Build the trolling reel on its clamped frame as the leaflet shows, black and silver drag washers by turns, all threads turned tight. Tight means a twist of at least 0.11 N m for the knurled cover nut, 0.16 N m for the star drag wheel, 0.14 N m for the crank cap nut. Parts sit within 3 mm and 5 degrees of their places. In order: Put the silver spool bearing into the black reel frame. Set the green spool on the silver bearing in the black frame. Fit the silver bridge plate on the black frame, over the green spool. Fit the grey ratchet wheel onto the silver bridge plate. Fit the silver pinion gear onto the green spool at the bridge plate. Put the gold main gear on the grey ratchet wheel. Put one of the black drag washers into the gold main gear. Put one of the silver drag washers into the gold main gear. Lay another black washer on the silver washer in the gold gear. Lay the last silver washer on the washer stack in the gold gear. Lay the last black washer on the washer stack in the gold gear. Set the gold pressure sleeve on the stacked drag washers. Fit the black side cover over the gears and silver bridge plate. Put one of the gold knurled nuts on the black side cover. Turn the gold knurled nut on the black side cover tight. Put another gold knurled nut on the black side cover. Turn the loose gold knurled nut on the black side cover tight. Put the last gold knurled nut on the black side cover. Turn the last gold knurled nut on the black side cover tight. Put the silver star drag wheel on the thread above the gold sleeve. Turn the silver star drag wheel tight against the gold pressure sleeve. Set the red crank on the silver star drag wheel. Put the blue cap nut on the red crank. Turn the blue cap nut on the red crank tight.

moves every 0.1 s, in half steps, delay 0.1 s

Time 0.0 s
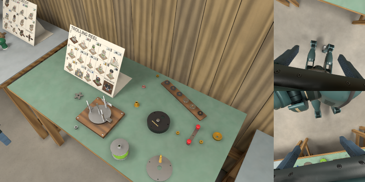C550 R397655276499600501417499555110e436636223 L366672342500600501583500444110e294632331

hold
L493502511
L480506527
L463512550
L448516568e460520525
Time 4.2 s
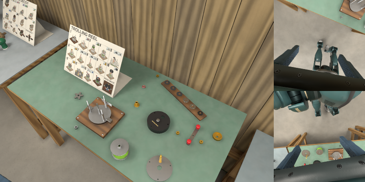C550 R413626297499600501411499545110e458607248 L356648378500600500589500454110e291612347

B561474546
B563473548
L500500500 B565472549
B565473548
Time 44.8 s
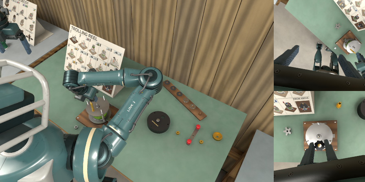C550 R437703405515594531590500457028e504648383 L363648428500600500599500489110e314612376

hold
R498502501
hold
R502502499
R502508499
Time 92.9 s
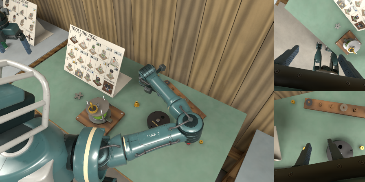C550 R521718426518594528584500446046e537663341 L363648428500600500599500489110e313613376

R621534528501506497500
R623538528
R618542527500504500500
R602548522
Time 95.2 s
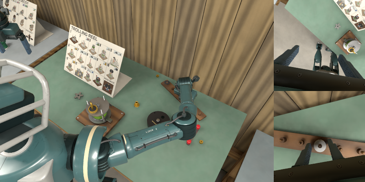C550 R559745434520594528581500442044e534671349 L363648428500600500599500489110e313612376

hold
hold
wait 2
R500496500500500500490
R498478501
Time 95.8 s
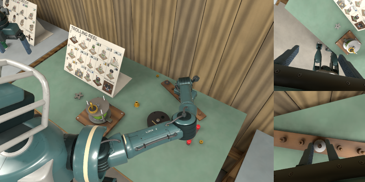C550 R559745434520594528581500442032e534671349 L363648428500600500599500489110e313612376

R489456498
R461440491
R432436482
R406440477
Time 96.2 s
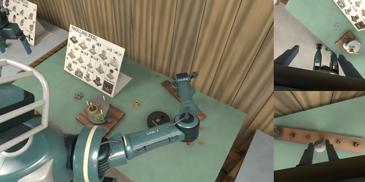C550 R551734432520594528581500442032e536667343 L363648428500600500599500489110e313612376

R390448474
R383454472
R381456471
R382460473e498484505
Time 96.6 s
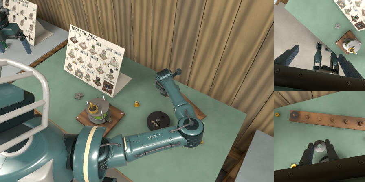C550 R528723426521594528581500442032e537665339 L363648428500600500599500489110e313612376

R380460474e495482517
R375462473e491480529
R376464471
R376466471
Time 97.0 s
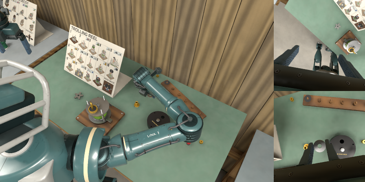C550 R502715420520594529581500442032e535661344 L363648428500600500599500489110e314613376

R377466472
R375468473
R377468472
R377470472e450460580
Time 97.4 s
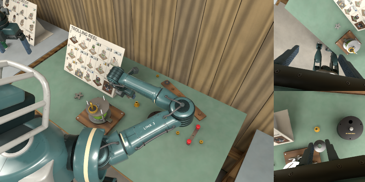C550 R477708414520594528581500442032e529656358 L363648428500600500599500489110e314613376

R376470471
R375474471
R377480472
R391490476
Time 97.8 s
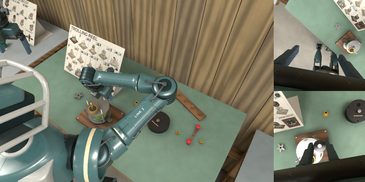C550 R451702408521594528581499442032e512648376 L363648428500600500599500489110e314613376

R408500480501500502500
R438514487
R468522493
R488516496e486498507
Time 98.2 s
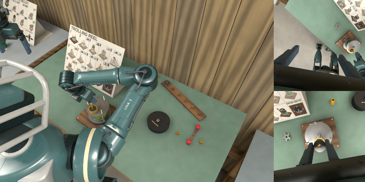C550 R437704404520594528581500442032e500647385 L363648428500600500599500489110e314613376

Re498496501
hold
hold
R499510504
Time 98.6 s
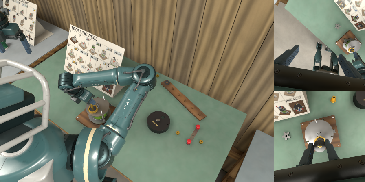C550 R436705404520594528581500442032e500647385 L363648428500600500599500489110e314613376

R501520508
R500528506
R501532502
R500540500
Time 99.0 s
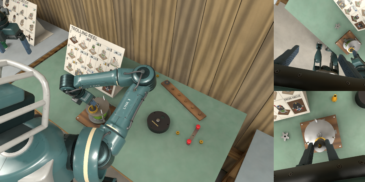C550 R437710405520594528581500442032e499650386 L363648428500600500599500489110e314613376

R500544500
R500540500
R500530500
R500516500
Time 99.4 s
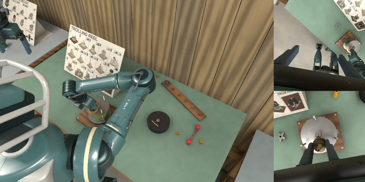C550 R437719405520594528581500442032e499654388 L363648428500600500599500489110e314613376

hold
hold
R500500500500500500514
hold
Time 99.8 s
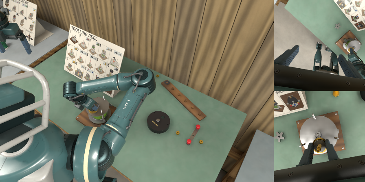C550 R437719405520594528581500442036e499655388 L363648428500600500599500489110e314613376

hold
hold
R500496500
R500472500
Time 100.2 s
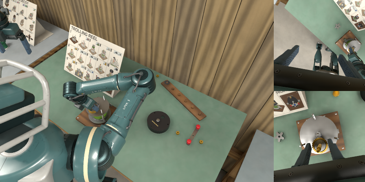C550 R437719405520594528581500442046e499655388 L363648428500600500599500489110e314613376

R500446500
R500432500e504458488
R506436504
R528452518
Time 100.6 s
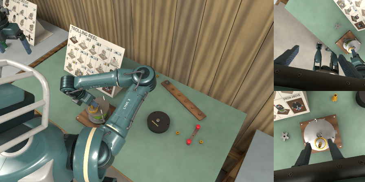C550 R437707406520594528582500442046e500647385 L363648428500600500599500489110e313613376

R554472536501500497500
R584494555503500497500
R603508567503500497500
R613518571505500496500
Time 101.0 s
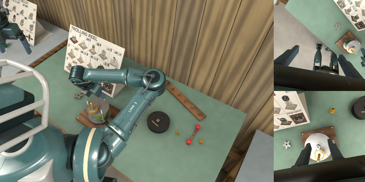C550 R453704416521593529581500442046e512649377 L363648428500600500599500489110e313613376

R616524573
R616528573505500496500
R613528571507500495500e538522458
R614530573507500495500e528518466
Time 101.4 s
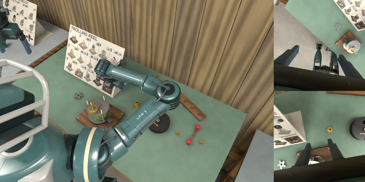C550 R477709431523592533581500442046e523655368 L363648428500600500599500489110e313613376

R611530572507500495500e521518475
R614534573507500495500e513518484
R613534571507500495500
R613536570507500495500
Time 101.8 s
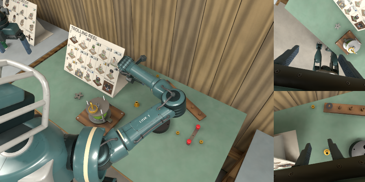C550 R501716447526589536581500442046e526659364 L363648428500600500599500489110e313613376

R611538570507500495500
R610542568507500495500
R606546568
R594552559504500499500
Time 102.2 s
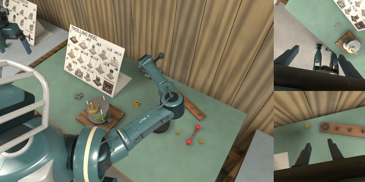C550 R524725461528588539581500442046e524665368 L363648428500600500599500489110e314613376

R575556549504500499500
R548552533
R521542518
R505524509
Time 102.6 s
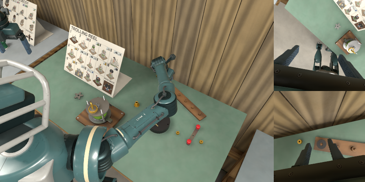C550 R536735468529587540581500442046e519671373 L363648428500600500599500489110e314613376

hold
hold
hold
hold
hold
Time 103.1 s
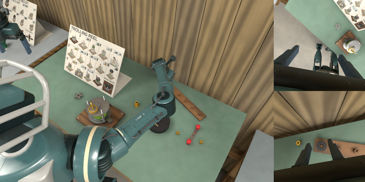C550 R536736469529587540581500442046e519672374 L363648428500600500599500489110e314613376

R501518497
R503536497
R503540497
R500530500
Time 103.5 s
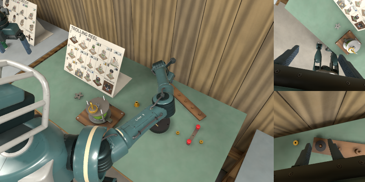C550 R537742468529587540581500442046e518675374 L364648428500600500599500489110e314613376

R500518500
hold
hold
hold
R500500500500500500481
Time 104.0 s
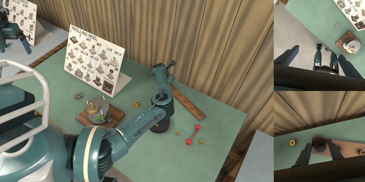C550 R537744468529587541581500442046e518676374 L363648428500600500599500489110e314613376

hold
hold
hold
hold
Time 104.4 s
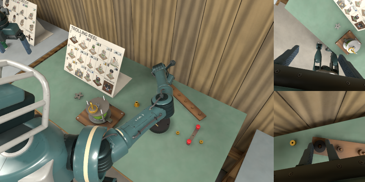C550 R537744468529587541581500442033e518676374 L363648428500600500599500489110e314613376

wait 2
R500500500500500500490
R497486499
R495464498
R480444486
R450434467500498500500e533454462
R422434450e534452458
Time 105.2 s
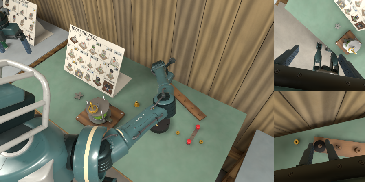C550 R533736466529586541581500442032e522670370 L363648428500600500599500489110e314613376

R405438439500498500500
R398446435500498500500
R395452434498496501500
R392456433
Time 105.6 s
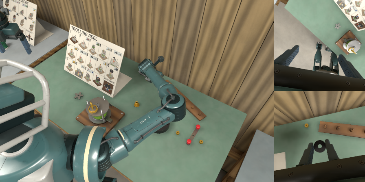C550 R514723453529586542583500444032e527663362 L363648428500600500599500489110e313613376

R390458432498498501500
R391460433500498500500e495476504
R389460434500496500500e487472516
R386460433498496501500e478472527
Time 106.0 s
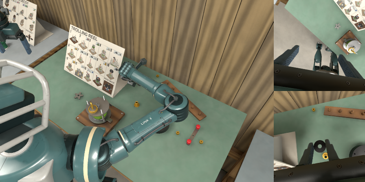C550 R491714439528586543584500445032e527658362 L363648428500600500599500489110e314613376

R388464432e473474536
R388466432498498501500e466472542
R387466430498496501500e453472551
R387468430e440468558
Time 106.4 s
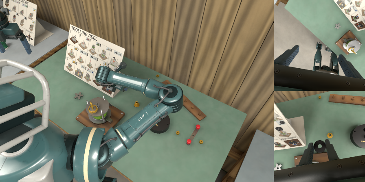C550 R468707424527586543585500447032e519652371 L363648428500600500599500489110e314613376

R387472430500498500500e427466563
R391482433500498500500e414466563
R404492441498498501500
R426506455
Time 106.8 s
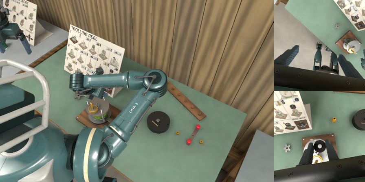C550 R445702410526586544586500449032e503646383 L363648428500600500599500489110e314613376

R456520472
R478522487
hold
hold
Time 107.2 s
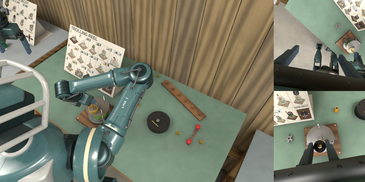C550 R437705405526587543586500449032e496647387 L363648428500600500599500489110e314613376

hold
R499516503
R499532503502498499500
R499546503
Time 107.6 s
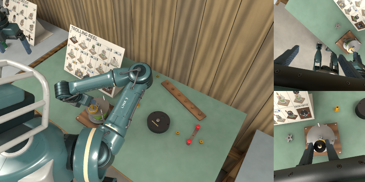C550 R437707405526587543586500449032e496648388 L363648428500600500599500489110e314613376

R498550501
R500548500
R500542500
R499524498
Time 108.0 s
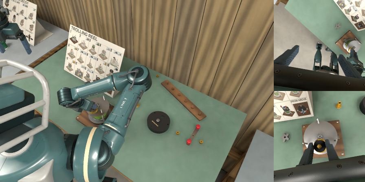C550 R437717405526586544586500450032e495654390 L363648428500600500599500489110e314613376

R499508498
hold
hold
R499500498498500501510
hold
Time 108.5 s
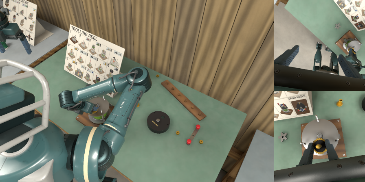C550 R437719405526586544586500450033e495655390 L363648428500600500599500489110e314613376

hold
hold
R501486502
R501462502
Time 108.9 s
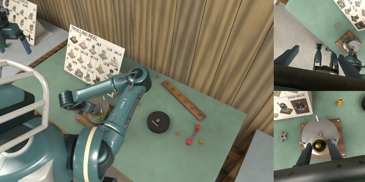C550 R437719405525587543586500450042e495655390 L363648428500600500599500489110e314613376

R500440500
R500432500e503456486
R512442504
R530462512
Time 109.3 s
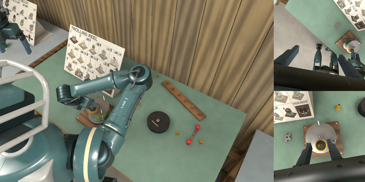C550 R437706405525586544587500450042e497647387 L363648428500600500599500489110e314613376

R556490524498502501500
R582516538495504504500
R602536546493504505500
R606544546493504505500
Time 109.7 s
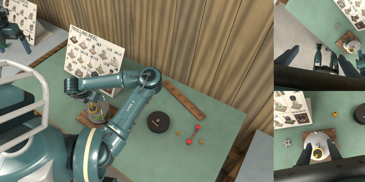C550 R450706411524588541586500448042e513651377 L363648428500600500599500489110e313613376

R604550547491506505500
R605554549491506505500e556532439
R601558548491506505500e540528451
R598564547491506505500e534532458
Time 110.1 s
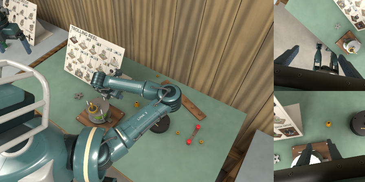C550 R472717422522591534584500445042e525659365 L363648428500600500599500489110e313613376

R585570539493504505500e520532473
R567574533495504504500e509528488
R542566523
R519552512498502501500
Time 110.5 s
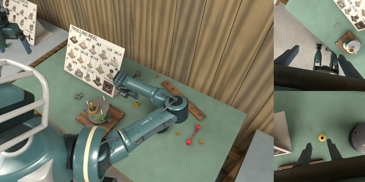C550 R489732430520594529582500442042e528665361 L363648428500600500599500489110e313613376

R506532504
hold
hold
hold
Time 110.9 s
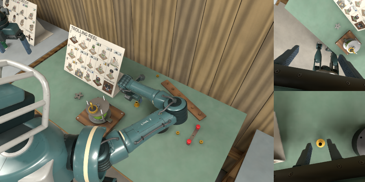C550 R490737431520594528581500442042e528667362 L363648428500600500599500489110e314613376

hold
R500516500501500502486
R500532500
R500540500500500500500
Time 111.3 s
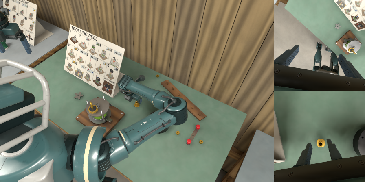C550 R490740431520594528581500442033e527668362 L363648428500600500599500489110e314613376

R498538501
R500532500
R500524500
R500514500
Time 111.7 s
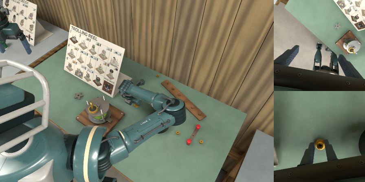C550 R490747431520594528581500442028e527671363 L363648428500600500599500489110e314613376

hold
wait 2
R500498500500500500482
hold
R500500500
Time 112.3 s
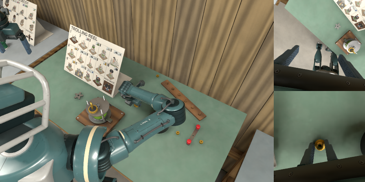C550 R490748431520594528581500442023e527671364 L363648428500600500599500489110e314613376

hold
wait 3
R500500500500500500490
R500488500
R497462499
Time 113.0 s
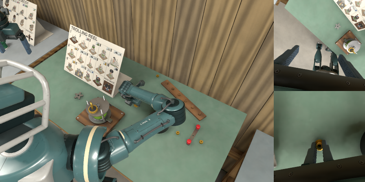C550 R490747431520594528581500442016e527671363 L363648428500600500599500489110e314613376

R488432491e506470493
R470406481e504458494 Le500496500
R451396471e498458501
R435402462e491460510
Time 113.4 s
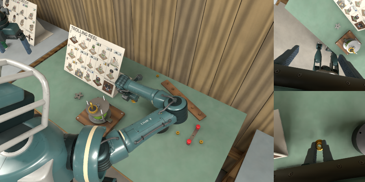C550 R484729427520594529581500442016e527664362 L363648428500600500599500489110e313612376

R423410458
R415418452
R408426453
R402434453
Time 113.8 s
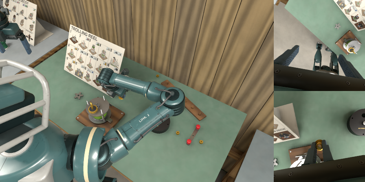C550 R467712417520594529581500442016e522655368 L363648428500600500599500489110e314613376

R397442452e441454555
R394448454e429450558
R400460460
R414478468
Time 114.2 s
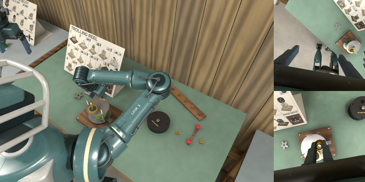C550 R446701408520594528581500442016e508646379 L363648428500600500599500489110e314613376

R435498479
R462516490
R483520495
R496512499
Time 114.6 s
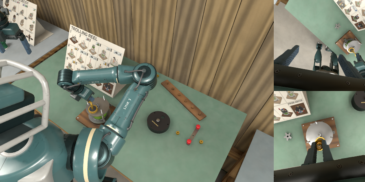C550 R437702405520594528581500442016e500645385 L363648428500600500599500489110e314613376

hold
hold
hold
R500516500
R500534500500498500500
